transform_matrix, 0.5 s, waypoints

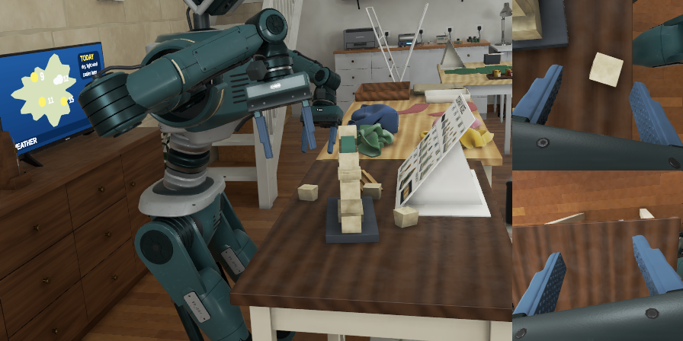R 304 -366 290, 19 -19 -96, -98 -14 -17, 66. L 245 249 140, -10 -51 -85, -98 19 0, 66. Base. Camera 522 -1350 522, -27 93 -26, 96 26 -7
right matrix: 0.105 -0.976 0.191 0.304 -0.972 -0.141 -0.188 -0.366 0.210 -0.166 -0.963 0.290; gripper: 0.066
left matrix: -0.162 -0.982 -0.098 0.245 -0.837 0.189 -0.513 0.249 0.522 -0.001 -0.853 0.140; gripper: 0.066
base: 0.000 0.000 0.000

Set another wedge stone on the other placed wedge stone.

right matrix: 0.105 -0.976 0.191 0.304 -0.972 -0.141 -0.188 -0.366 0.211 -0.166 -0.963 0.290
left matrix: -0.229 -0.959 -0.169 0.233 -0.771 0.285 -0.569 0.264 0.594 0.000 -0.804 0.062
